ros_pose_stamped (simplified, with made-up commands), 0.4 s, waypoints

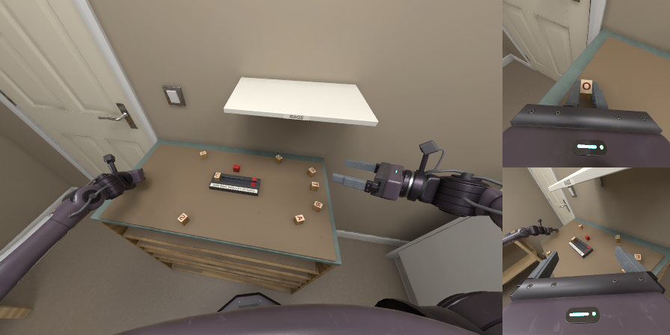R 415 -290 1136, 66 69 -31, 63 -73 -28, 110. L 661 449 922, 81 16 -57, 19 -98 0, 21. Base. Camera 133 -7 1480, 67 -6 -74, -9 -100 0
right_pose: {position: {x: 0.4146, y: -0.2902, z: 1.1358}, orientation: {x: -0.782, y: -0.204, z: -0.501, w: 0.309}}
right_gripper: {position: 0.1100}
left_pose: {position: {x: 0.6614, y: 0.4493, z: 0.9218}, orientation: {x: -0.881, y: -0.085, z: -0.463, w: 0.044}}
left_gripper: {position: 0.0210}
base: {forward: 0.0000, left: 0.0000, turn_left: 0.000}

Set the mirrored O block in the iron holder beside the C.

right_pose: {position: {x: 0.4147, y: -0.2901, z: 1.1358}, orientation: {x: -0.782, y: -0.204, z: -0.501, w: 0.309}}
left_pose: {position: {x: 0.6589, y: 0.4359, z: 0.9665}, orientation: {x: -0.882, y: -0.081, z: -0.462, w: 0.041}}
left_gripper: {position: 0.0169}
base: {forward: 0.0000, left: 0.0001, turn_left: 0.000}
